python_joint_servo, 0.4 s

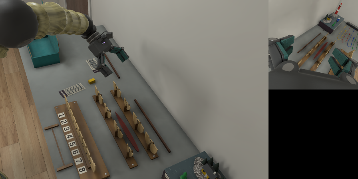R joints 128 20 39 93 82 87 131, 868 -272 258, 30 -73 -62, -94 -35 -4, 112. Torso joints 585. Camera 374 -966 948, 47 55 -69, 80 -59 8
arm.servo_j([2.226, 0.357, 0.673, 1.630, 1.440, 1.510, 2.287])
arm.gripper.move(0.112)
torso.move(0.585)

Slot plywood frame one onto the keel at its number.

arm.servo_j([2.086, 0.381, 0.763, 1.449, 1.510, 1.614, 2.347])
